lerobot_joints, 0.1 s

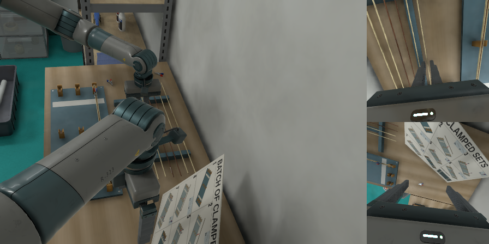R joints -6 97 -1 127 91 -80 37, 396 -494 303, 0 0 -100, 0 -100 0, 128. L joints 50 14 -68 79 -130 91 -41, 609 41 37, 0 0 -100, -99 14 0, 15. Torso joints 862. Base. Camera 271 -829 917, 38 62 -69, 90 -41 14
{"right_j1.pos": -6.3, "right_j2.pos": 96.7, "right_j3.pos": -1.4, "right_j4.pos": 126.8, "right_j5.pos": 90.7, "right_j6.pos": -79.8, "right_j7.pos": 36.9, "right_grip.pos": 100, "left_j1.pos": 49.8, "left_j2.pos": 13.7, "left_j3.pos": -68.3, "left_j4.pos": 78.8, "left_j5.pos": -130.2, "left_j6.pos": 90.9, "left_j7.pos": -40.9, "left_grip.pos": 12, "t1.pos": 862.1, "forward.pos": 0.0, "left.pos": 0.0, "turn_left.pos": 0.0}

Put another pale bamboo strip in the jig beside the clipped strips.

{"right_j1.pos": -6.1, "right_j2.pos": 96.6, "right_j3.pos": -1.5, "right_j4.pos": 126.8, "right_j5.pos": 90.7, "right_j6.pos": -79.9, "right_j7.pos": 37.0, "right_grip.pos": 100, "left_j1.pos": 49.7, "left_j2.pos": 13.9, "left_j3.pos": -68.3, "left_j4.pos": 79.2, "left_j5.pos": -130.3, "left_j6.pos": 90.6, "left_j7.pos": -40.7, "left_grip.pos": 0, "t1.pos": 862.1, "forward.pos": 0.0, "left.pos": -0.1, "turn_left.pos": 0.0}
